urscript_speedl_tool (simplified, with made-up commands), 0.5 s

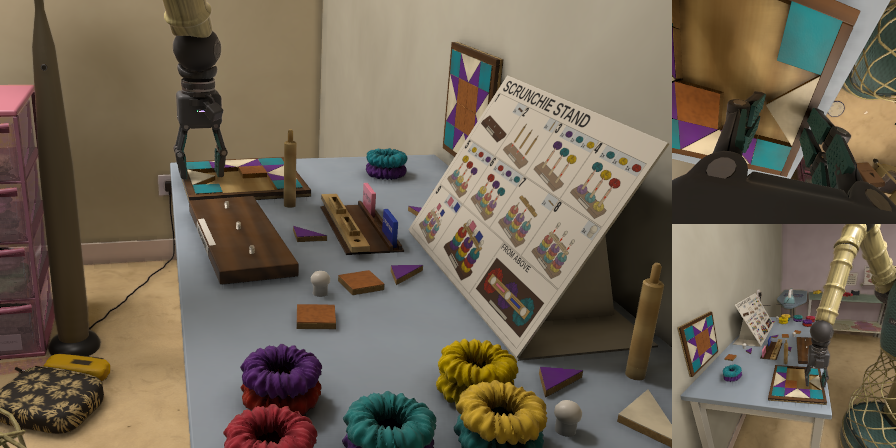R -252 442 1441, 0 100 0, -96 0 -28, 58. Base. Camera 474, 1 36 93, 100 -3 0

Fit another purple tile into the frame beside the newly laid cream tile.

speedl(in_tool([0.014, -0.027, -0.059, 0.00, 0.00, 0.00]), a=5)
rq_move(123)
set_base([0.000, 0.000, 0.000])
